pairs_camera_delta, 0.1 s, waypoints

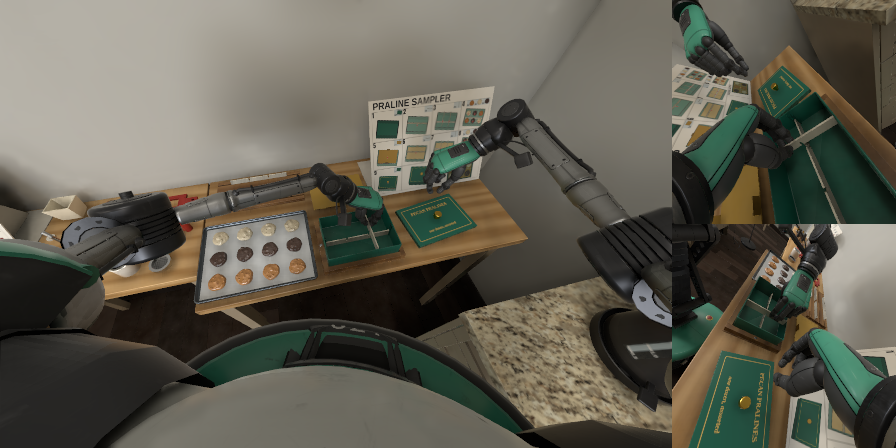R 276 -95 622, 0 57 82, -100 3 -2, 2, tips 15 34 124, 16 59 125, 6 43 74, -10 40 66, -22 39 60. L 95 -7 656, 8 54 84, -97 24 -6, 0, tips 15 -40 124, 23 -53 125, 6 -53 125, -10 -43 56, -22 -42 51. Base. Head 8 56. Camera 610, 0 -56 -83

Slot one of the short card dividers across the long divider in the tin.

R: position x=+0 y=+0 z=+1 rotation rx=+0.5 ry=+0.4 rz=-0.3 grip=+1 thumb thumb_x=+0 thumb_y=-1 thumb_z=+0 index index_x=+0 index_y=+0 index_z=+0 middle middle_x=+0 middle_y=+0 middle_z=+0 ring ring_x=+0 ring_y=+1 ring_z=+0 little little_x=+0 little_y=+0 little_z=+0 | L: position x=+0 y=+10 z=+14 rotation rx=-0.2 ry=+0.1 rz=-0.1 grip=+1 thumb thumb_x=+2 thumb_y=-15 thumb_z=-5 index index_x=-2 index_y=+10 index_z=-4 middle middle_x=-1 middle_y=+8 middle_z=-4 ring ring_x=+0 ring_y=+1 ring_z=+0 little little_x=+0 little_y=+0 little_z=+0 | base forward=+0 left=+0 turn_left=+0.0 | head pan=-0.3 tilt=-0.2
